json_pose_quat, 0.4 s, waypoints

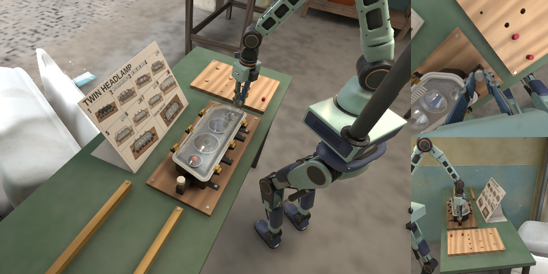R 329 286 77, 0 0 -100, 15 -99 0, 25. Base. Camera -310 866 765, 56 -37 -74, -49 -87 6
{"arm": {"position": [0.329, 0.286, 0.077], "rotation": [0.001, -0.997, -0.076, -0.002], "gripper": 0.025}, "base": [0.000, 0.000, 0.000]}

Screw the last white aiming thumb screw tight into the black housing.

{"arm": {"position": [0.330, 0.285, 0.076], "rotation": [0.001, -0.997, 0.080, -0.002], "gripper": 0.011}}
